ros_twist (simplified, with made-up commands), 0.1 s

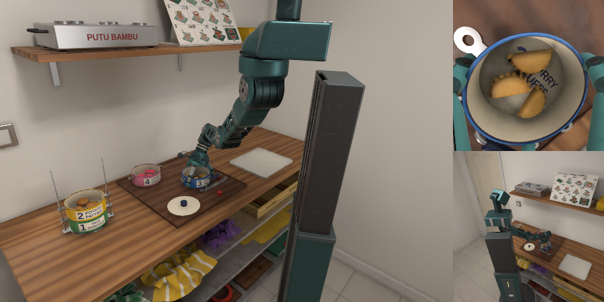R 381 -410 47, 19 -17 -97, -25 -96 12, 136, tips 0 -76 154, 66 38 153, -67 38 153. Base. Camera 51 786 760, 14 -90 -42, -99 -17 4

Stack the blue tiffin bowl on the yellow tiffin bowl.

twist: {linear: {x: 0.009, y: -0.007, z: 0.165}, angular: {x: -0.01, y: -0.01, z: -0.05}}
gripper: {position: 0.121}
thumb: {thumb_x: 0.000, thumb_y: 0.000, thumb_z: 0.000}
index: {index_x: 0.000, index_y: 0.000, index_z: 0.000}
middle: {middle_x: -0.005, middle_y: -0.010, middle_z: 0.000}
cmd_vel: {linear: {x: 0.000, y: 0.000}, angular: {z: 0.00}}
